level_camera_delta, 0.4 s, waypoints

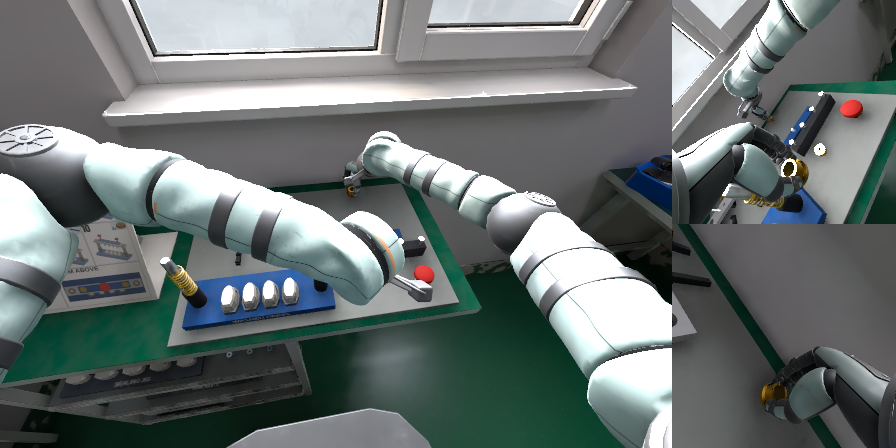R 57 498 561, 0 100 0, -38 0 92, 16, tips 13 24 105, 20 53 106, 5 53 105. L 53 396 240, 1 100 0, -14 0 -99, 16, tips 12 -23 104, 21 -51 106, 5 -52 105. Base. Head -9 41. Camera 551, 2 76 65, 100 -2 0

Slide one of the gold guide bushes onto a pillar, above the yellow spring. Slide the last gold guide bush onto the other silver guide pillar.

R479430423500500501485t501514496i499493498m501495498 L417419498500530501485t503485496i498510497m500506498 B500500500
